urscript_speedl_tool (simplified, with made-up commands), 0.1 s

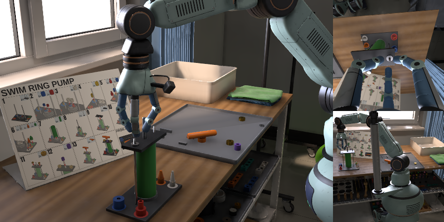R -70 342 878, 0 100 -1, -89 -1 -46, 25, tips 0 -20 147, 18 10 147, -18 10 147. Base. Camera 565, 0 32 95, 100 0 0

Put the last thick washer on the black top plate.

speedl(in_tool([0.045, -0.200, -0.085, 0.00, 0.00, 0.00]), a=5)
rq_move(209)
set_thumb([0.000, 0.000, 0.000])
set_index([0.000, 0.000, 0.000])
set_middle([0.000, 0.000, 0.000])
set_base([0.000, 0.000, 0.00])
